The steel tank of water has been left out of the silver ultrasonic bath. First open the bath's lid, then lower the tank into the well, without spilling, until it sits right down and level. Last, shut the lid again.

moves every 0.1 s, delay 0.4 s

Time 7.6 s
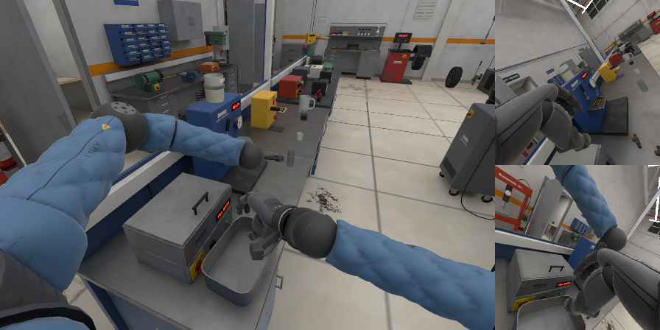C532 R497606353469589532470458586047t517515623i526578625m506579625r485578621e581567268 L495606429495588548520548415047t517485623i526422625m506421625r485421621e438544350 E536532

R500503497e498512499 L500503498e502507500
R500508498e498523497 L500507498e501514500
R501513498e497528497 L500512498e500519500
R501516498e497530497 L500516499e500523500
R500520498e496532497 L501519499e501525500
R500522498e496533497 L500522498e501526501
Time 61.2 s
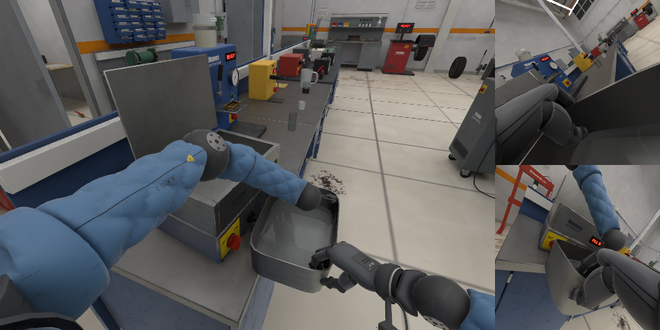C532 R539626332466590527456459580011t517533623i525563624m506557625r487555621e611565243 L531627412490588546512547412012t517473623i524445623m506443625r487446621e476553343 E536532

R500486498 L501486497
R500488498 L501487497
R500491498
hold
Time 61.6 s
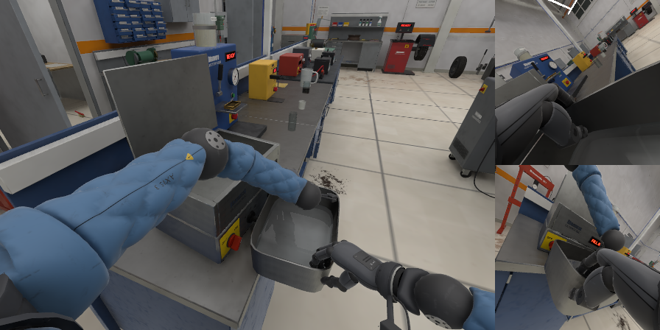C532 R539624332466590526455460580011t517533623i525563624m506557625r487555621e611564243 L531627412490589545512546412012t517473623i524444623m506443625r487446621e476553343 E536532

hold
R500490498 L502490497
R501485497 L503485497
R502478497 L503478496
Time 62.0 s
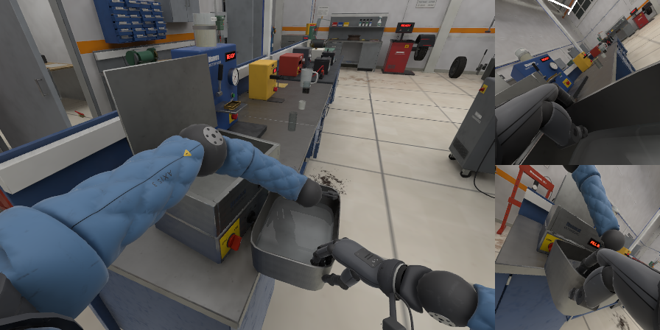C532 R539622332466590527455460580011t517533623i525563624m506557625r487555621e612562243 L531625412490589545512546412012t517473623i524444623m506443625r487446621e475551343 E536532

R502473497 L503472496
R501466497 L503465497
R500460498 L502459497
R500455498 L501454497
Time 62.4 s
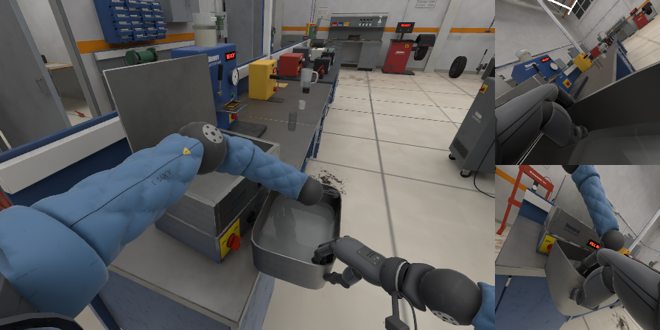C532 R540620332466590527455460580011t517533623i525563624m506557625r487555621e612561242 L531622411490589545512546412012t517473623i524444623m506443625r487446621e475550343 E536532

R499452498501500501500 L501451497
R499449499 L501448498
R498448499 L501447498503501501500
R496449499501501501500e481438500 L500447498
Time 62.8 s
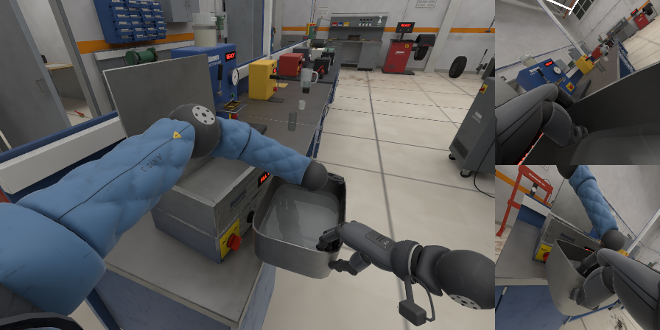C532 R540607331466590527455460580011t517533623i525563624m506557625r487555621e614551242 L532609411490589545512546412012t517473623i524444623m506443625r487446621e473542344 E536532

R494451499e466427500 L499449499504501501500
R490455500502502500500e465439501 L497453500504502501500
R487457501501502501500 L494456501503502501500
R484463505 L489461504503502501500
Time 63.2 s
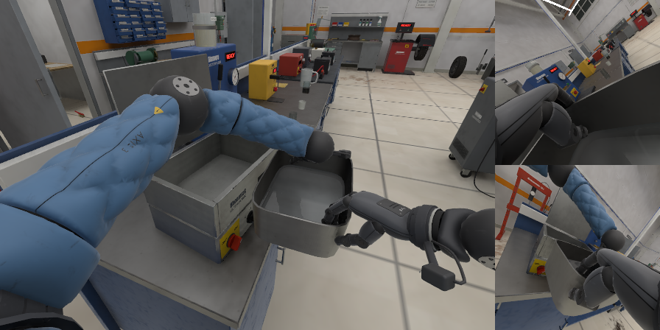C532 R540587332465590526456460580011t517533623i525563624m506557625r487555621e611529242 L532590411490589545511546412012t517473623i524444623m506443625r487446621e469531344 E536532

R480470508502502501500 L485467507504502501500
R474476510502503501500e503516512 L481475510504502502500
R472481512501503502500 L478480511503503502500i499512495m500511494r500507497
R469488514502503502500 L474486513503503502500
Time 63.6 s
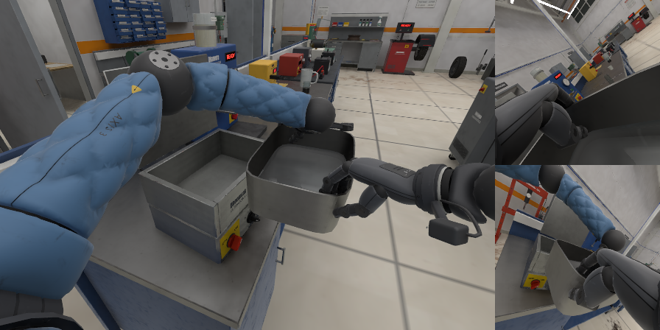C532 R536571333465590527458459581011t517533623i525563624m506557625r487555621e599505241 L529573413490589545508546412012t517473623i524445623m506443625r487446621e464522343 E536532

R462492515502503502500 L469489515504503501500e474505504
R460494517 L466492516504503501500e470511505
R458494518502502502500 L465492517504502501500e472510503
R458495518502503502500e474525529 L465492517503502501500
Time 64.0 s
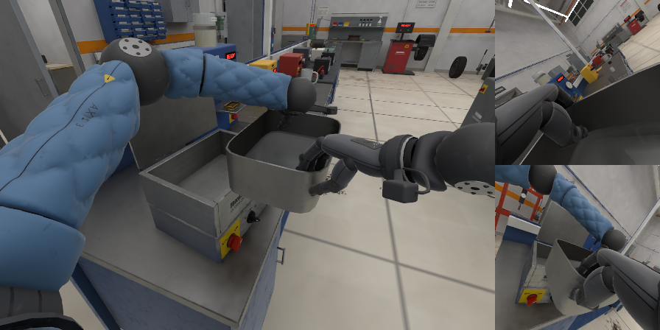C532 R524564339465589528462459583011t517533623i525563624m506557625r487555621e595506245 L520566419490588546504546411012t517473623i524444623m506443625r487447621e455518343 E536532

R460496518e473532529 L466493517503503501500
R463496517502502501500e472533526 L467494516504503501500
R464497516502502501500e470530522 L468495515
R467497514502502502500e468523518 L471494513504501501500
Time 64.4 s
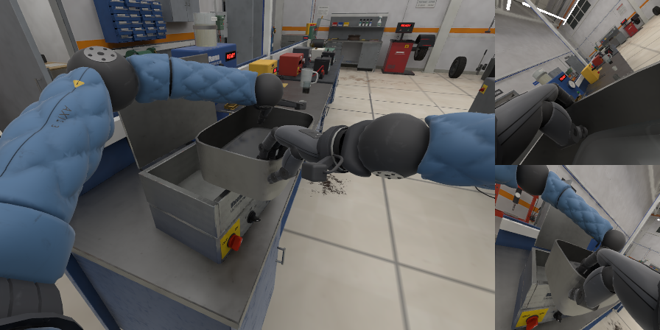C532 R506564347464589530466458584011t517533623i525563624m506557625r487555621e588515257 L505566427491588547500547412012t517473623i524444623m506443625r487446621e442521344 E536532

R471497512e468516514 L475494511504502501500
R477497510502501501500e471511510 L479495509e488512501
R481495508e474506507 L483492508504501500500e490511501
R486496505e479502505 L487494504
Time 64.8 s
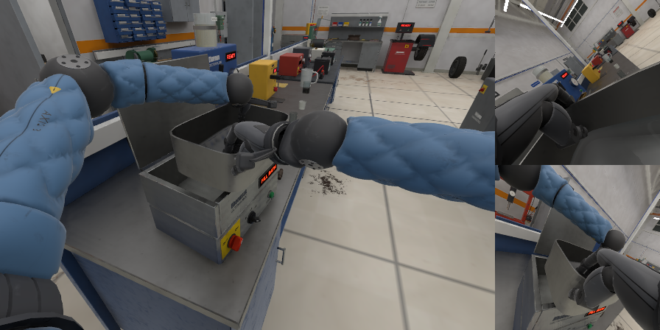C532 R489565355464588531469458585011t517533623i525563624m506557625r487555621e576529268 L491567436491588547497547412012t517473623i524444623m506443625r487446621e432524344 E536532

R490496503 L490493502i499511496r501508496
R495495501 L494492501
R498496500 L498493499
R500497499 L500495498
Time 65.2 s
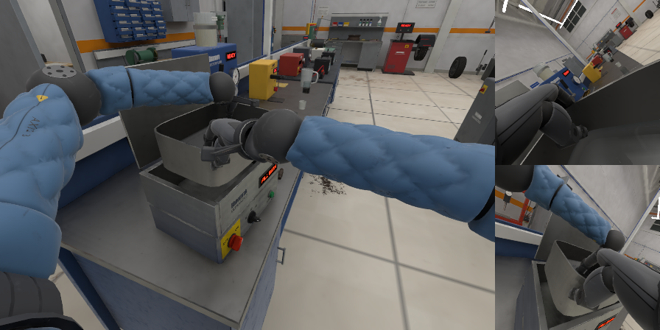C532 R478566361464588532471457585011t517533623i525563624m506557625r487555621e564533273 L482568441491588547495547412012t517473623i524444623m506443625r487446621e426528343 E536532

R502499498 L500498497503500500500
R502503497 L501501496
R502505497e500512502 L501503496
R502507497e501516502 L501505496
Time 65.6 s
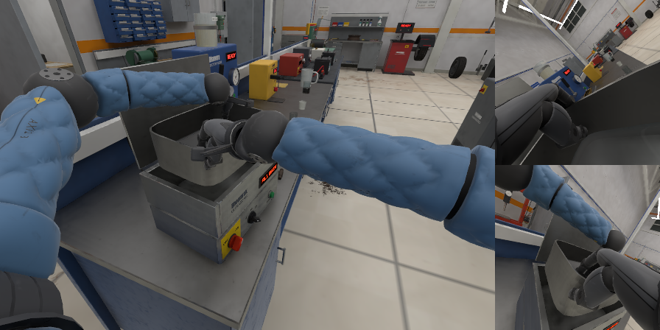C532 R475567362464587532471457585011t517533623i525563624m506557625r487555621e559534274 L479568443491588547494547412012t517473623i524444623m506443625r487447621e425529343 E536532

R503508497501500500500e500514502 L502505497
R503508498 L502505497
R502506497 L502503496
R501505497 L501503496
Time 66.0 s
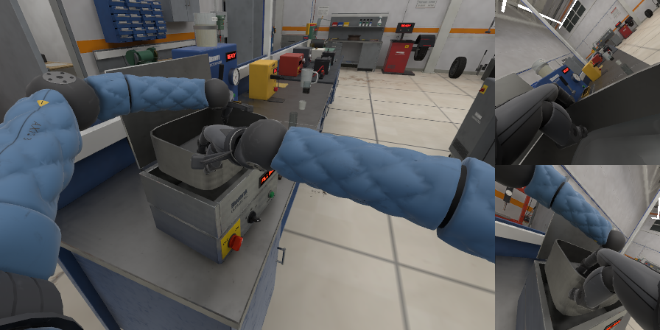C532 R475570362464587532471457585011t517533623i525563624m506557625r487555621e559537274 L479572443491588547494547412012t517473623i524444623m506443625r487447621e424530343 E536532

R502501497 L501499497
R502498497 L501495497
R502496497 L502492496
hold
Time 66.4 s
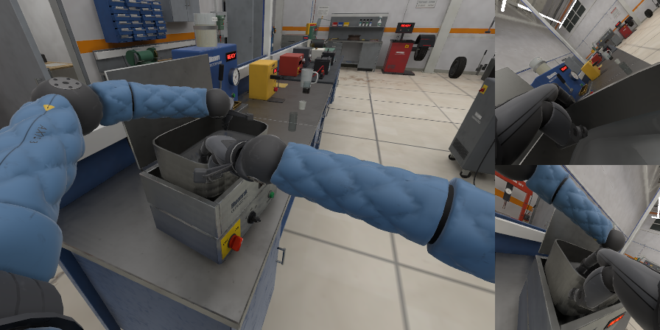C532 R475576362464587532472457586011t517533623i525563624m506557625r487555621e560543275 L479578443491588547494547412012t517473623i524444623m506443625r487447621e425532344 E536532

hold
R502495498 L501494497
R502497498 L501497497
R502500498 L501501496503500499500
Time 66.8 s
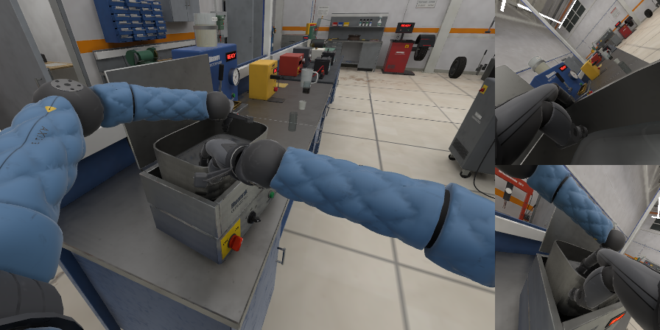C532 R475577362464587532472457586011t517533623i525563624m506557625r487555621e560544275 L479579443491588547494547412012t517473623i524444623m506443625r487447621e425533344 E536532

R503501498501500501500e500512501 L501505496
R503502498 L500509496503500499500
R503503498 L500510496503500499500
R502501498 L500509497503500498500
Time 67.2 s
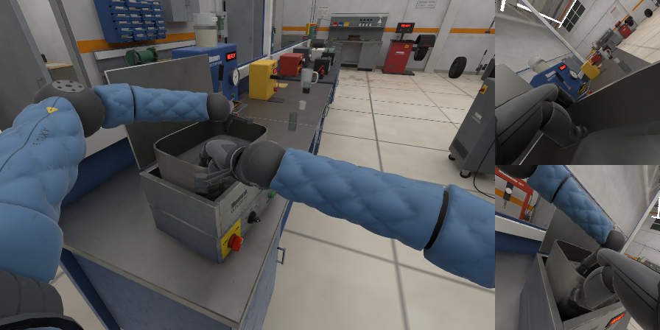C532 R475578362464587532472457586011t517533623i525563624m506557625r487555621e560544275 L479581443491588547494547412012t517473623i524444623m506443625r487447621e425533344 E536532

R502501498501499501500 L500509496503500498500
R502501498 L500509496
R503501498502500501500 L500509497504500499500
R502501498502500501500 L499508496
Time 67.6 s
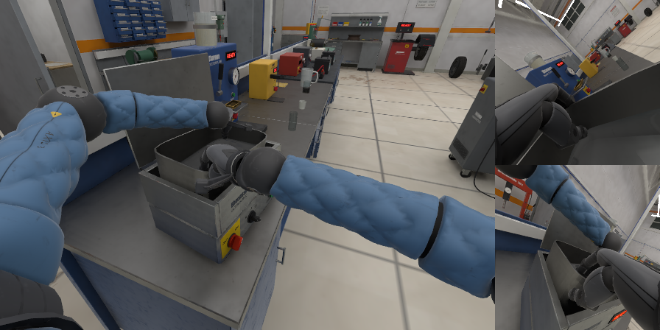C532 R475581362463587532472457586011t517532623i525563624m506557625r487555621e560548275 L478587442491589546495545411013t517473623i524443624m506443625r487446621e425535344 E536532

R501500498 L499505496
R501498497 L500504496t504466487i498521493r500505498
R501498497 L500503496505500499500
L500502496
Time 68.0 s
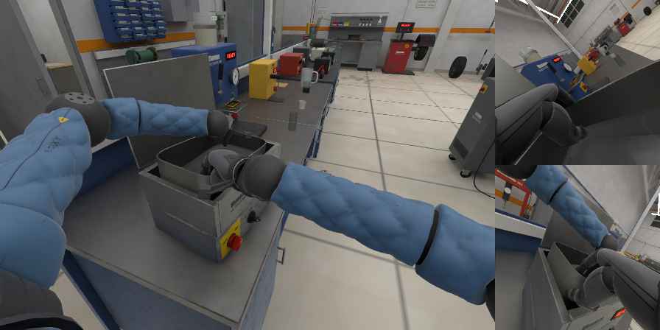C532 R475584362462587531473457586011t517532623i525563624m506557625r487555621e560550275 L478594442492590544496543410014t516473623i525441624m506443625r487446621e426538345 E536532

R502495498 L500501496t504465486i498523491m500513494
R502494498
hold
hold
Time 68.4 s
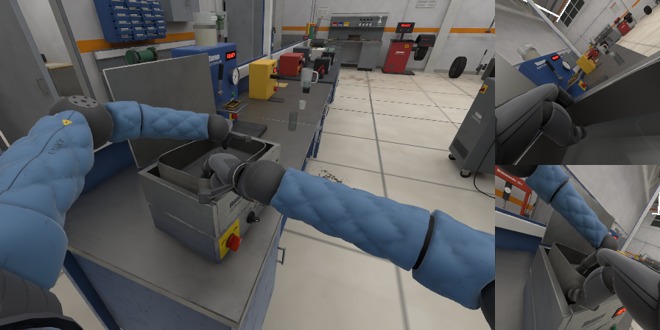C532 R475587362462587531473458586012t517532623i525564624m506557625r487555621e560552275 L478597442493590543497543410014t516473623i525441625m506443625r487446621e426539345 E536532

hold
hold
hold
hold
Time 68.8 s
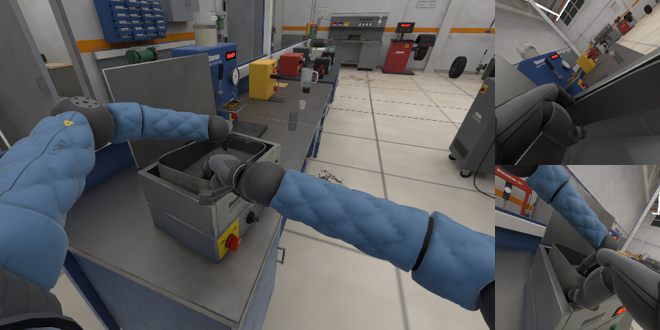C532 R475587362462587531473458586012t517532623i525563624m506557625r487555621e560553275 L478598442493590542497542409014t516473623i525441625m506443625r487446621e426540345 E536532

hold
hold
hold
hold
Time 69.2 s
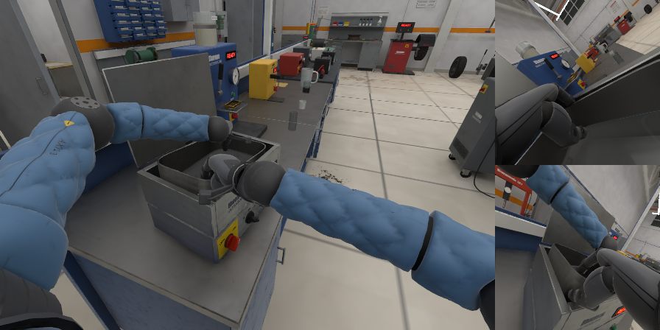C532 R475587362462587531473458586012t517532623i525564624m506557625r487555621e560552274 L478598442493590542497542409014t516473623i525441625m506443625r487446621e427540345 E536532

hold
hold
L500494496
hold
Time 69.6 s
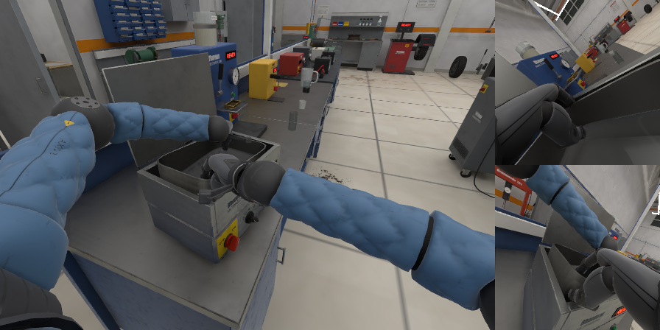C532 R475587362461587531473458586012t517532623i525564624m506557625r487555621e560552274 L478598442493591542497542409014t516473623i525441625m506443625r487446621e427540345 E536532

L500495496
L500497496
L500498497
L500498497
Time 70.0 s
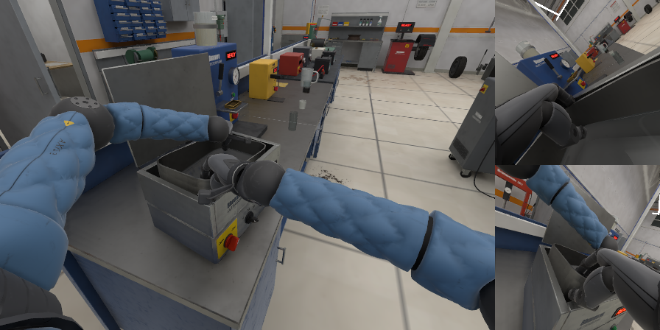C532 R475587362461587531473458586012t517532623i525564624m506557625r487555621e560552274 L478598442493591542497542409014t516473623i525441625m506443625r487446621e427540345 E536532

hold
hold
Lt501484496i500505499m500501500r500501500
Lt496524500i500501500m500501500r500501500
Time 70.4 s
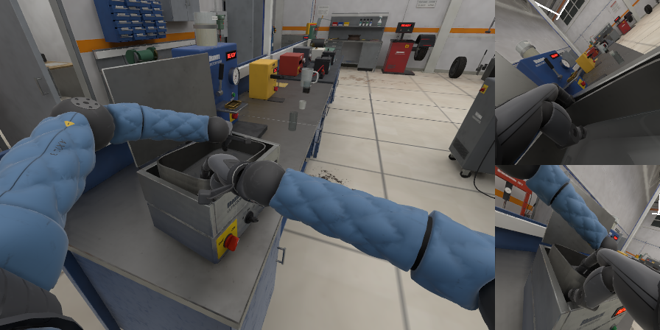C532 R475587363461587531473458586012t517532623i525564624m506557625r487555621e560552275 L478599442493590542497542409014t516473623i525441625m506443625r487446621e427540345 E536532

Lt496526501i500501500m500501500r500501500
Lt495530499m500501499r500501499
R505494497 Lt497521498
Lt498515497
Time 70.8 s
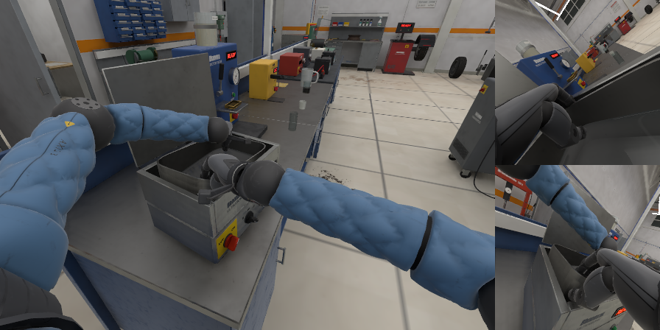C532 R475587363461587531473458586012t517532623i525564624m506557625r487555621e560552275 L478599442493590542497542409016t517474623i525440625m506443626r487445622e427540345 E536532

Lt499506499
hold
hold
hold
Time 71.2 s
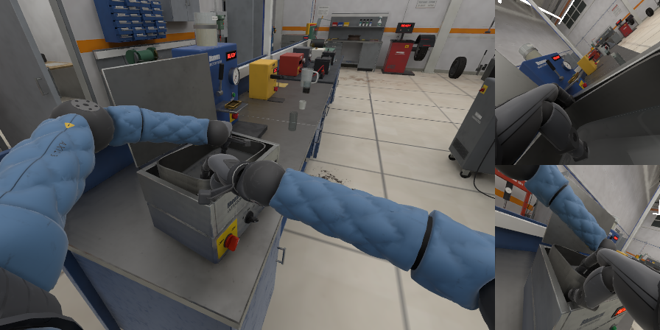C532 R475587362462587531473458586012t517532623i525564624m506557625r487555621e560552275 L477599443493589546497545411048t511507623i525441625m506443625r487446621e426541346 E536532

L501495499
L499492499
L497488500
L496484500
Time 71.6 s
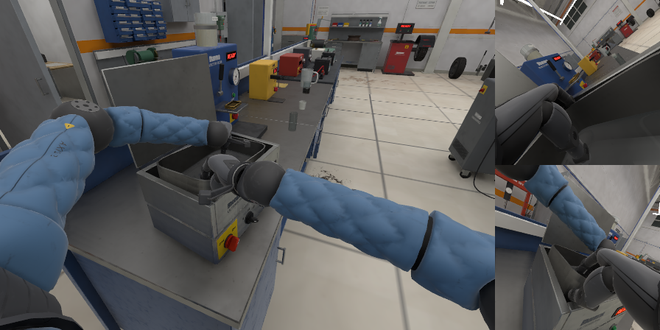C532 R475587362462587531472458586012t517532623i525564624m506557625r487555621e560552275 L477599443493588546497546411051t510510622i524442624m506443625r487446621e426541346 E536532

Rt503533486i500485495m500489494r500496498 L498481499
L499480499r500499501
L499478499500501500500r500498501e500491498
L499475497499502500500m500501500r500499500e497488497
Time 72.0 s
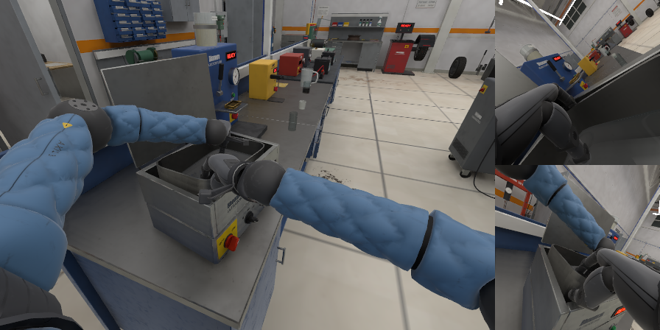C532 R475586363462587531472458586012t517532623i525564624m506557625r487556621e560552275 L476597443493588546496546411050t510510622i524443624m506443625r487446621e426541345 E536532

L497471489497507500500i500499500
L495466481495511500500t500501499
L492462474495513499500t500502499e467497486
L491464469494514499500
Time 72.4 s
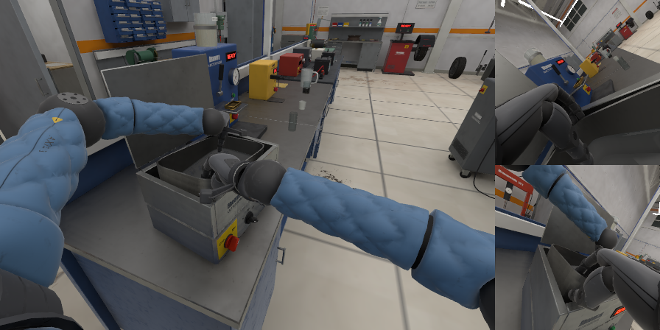C532 R475587363462587531472457586012t517532623i525564624m506557625r487556621e560552275 L475589444494588547495547412051t510510622i524442625m506443626r487445622e424538345 E536532

L486473462494513500500
L484482454495512500500
L481491450495510500500
L480496448496509500500
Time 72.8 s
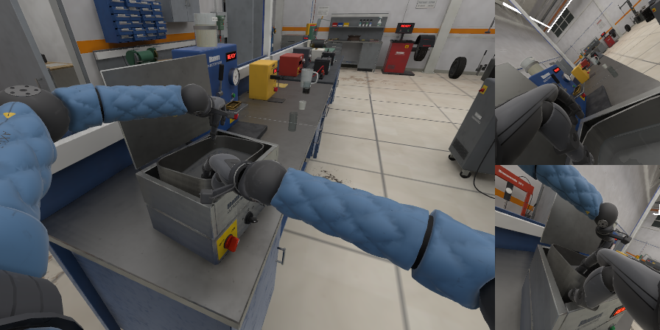C532 R475587363462587531472457586012t517532623i525564624m506557625r487556621e560552275 L473575436502591541481540411052t510511621i525441624m506444626r487445621e413534340 E536532

L480498447496508500500
L480498447495508500500
L480498448495508500500
L480498449496507500500e481531471
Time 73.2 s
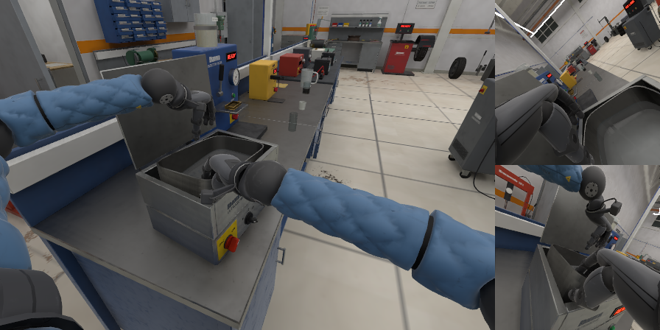C532 R475587363462587530472458586012t517532623i525564624m506557625r487556621e560552275 L466569416508594534466534413053t510512621i525441624m506444626r487445621e395539330 E536532

L482499454496507501500e486532474
L485499460496506501500
L490499471497504500500
L494500482498502500500
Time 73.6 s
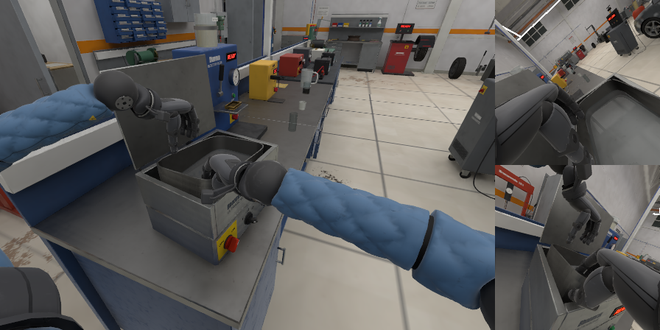C532 R476587363461587530472458586012t517532623i525564624m506557625r487556621e560552275 L457568394513595528455530416053t510512621i525441624m506444626r487445621e382551316 E536532

L497499491
hold
hold
hold
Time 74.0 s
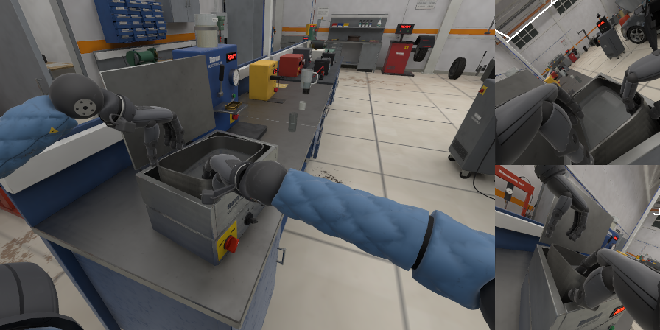C532 R476587363461587530472457586012t517532623i525564624m506557625r487556621e560552276 L451568379515596523449527419053t510512621i525441624m506444626r487445621e377563306 E536532

hold
L501498498
Rt504533486i500485495r500496498 L502498498
hold
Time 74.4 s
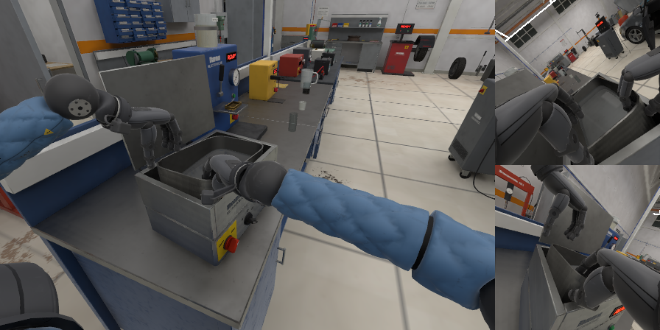C532 R476587363461587530472458586012t517532623i525564624m506557625r487556621e560552275 L451569378514596522449527418053t510512621i525441624m506444626r487445621e377564304 E536532

hold
hold
hold
hold
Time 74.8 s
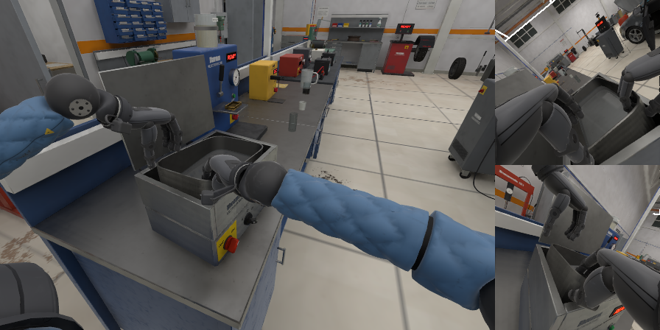C532 R476587363461587530472457586012t517532623i525564624m506557625r487556621e560553276 L451569378514596522449527418053t510512621i525441624m506444626r487445621e377563305 E536532

hold
hold
hold
hold
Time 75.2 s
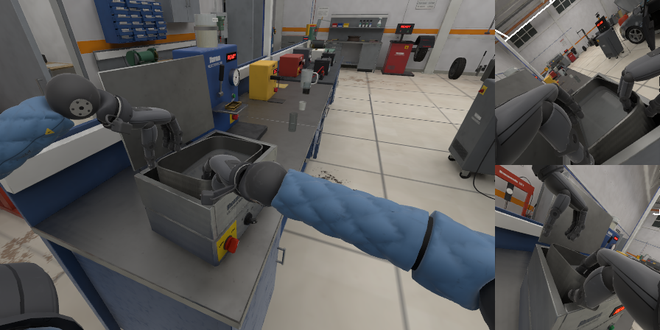C532 R475587363461587530472457586012t517532623i525564624m506557625r487556621e560553276 L451569378514596522449527418053t510512621i525441624m506444626r487445621e377563305 E536532

R503495499t505533485i500486495r500497499 L500502497
R502495498 L500506496
R502495497 L499513495
R501495496 L498518493
